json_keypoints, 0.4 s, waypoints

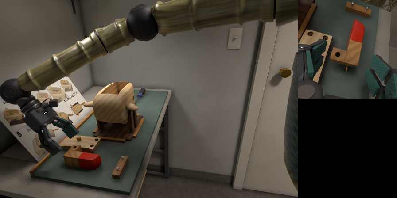R 802 -45 920, -59 -10 -80, -16 99 0, 86. Base. Camera 293 341 1329, 37 -83 -42, -92 -39 -4
{"arm": {"points": [872.7, -33.2, 1015.8, 810.6, -97.2, 919.6, 793.3, 7.1, 919.6]}, "base": [0.0, 0.0, 0.000]}

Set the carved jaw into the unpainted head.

{"arm": {"points": [869.6, -33.5, 975.6, 794.7, -100.4, 891.2, 776.8, 4.1, 890.8]}}
